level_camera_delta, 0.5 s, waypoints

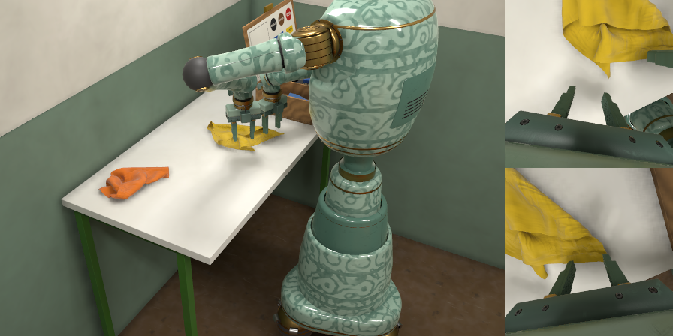R 68 1030 1742, 1 100 -1, 75 0 67, 51. L -34 987 1612, -1 100 0, 97 0 23, 49. Base. Camera 1075, 0 57 82, 100 0 0

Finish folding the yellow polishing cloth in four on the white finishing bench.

R498531496500517500500 L497501493500494500500 B500500500
